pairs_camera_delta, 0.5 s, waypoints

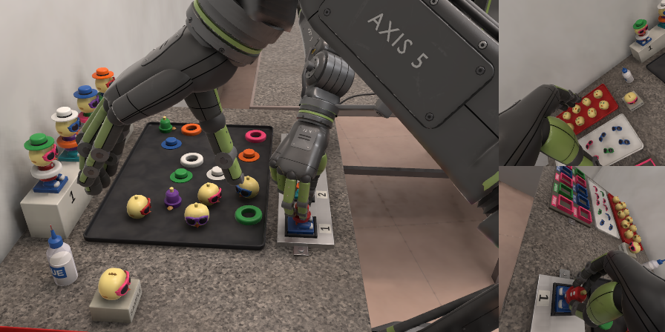R 89 68 776, -3 85 53, -48 45 -75, 17, tips 16 30 124, 24 62 126, 6 62 125, -10 43 56, -22 42 51. L -73 4 419, 0 84 54, 100 4 -7, 96, tips 15 12 123, 21 -106 124, 4 -106 125, -13 -107 122, -28 -104 102. Base. Camera 530, 0 -84 -54

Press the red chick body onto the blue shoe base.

R: position x=+0 y=+10 z=+7 rotation rx=+0.0 ry=-1.1 rz=-0.7 grip=-15 thumb thumb_x=+0 thumb_y=+14 thumb_z=-4 index index_x=-1 index_y=-6 index_z=-2 middle middle_x=+0 middle_y=-6 middle_z=-2 ring ring_x=+0 ring_y=+0 ring_z=+0 little little_x=+0 little_y=+0 little_z=+0 | L: position x=+0 y=+0 z=+0 rotation rx=-0.1 ry=+0.0 rz=+0.0 | base forward=+0 left=+0 turn_left=+0.0
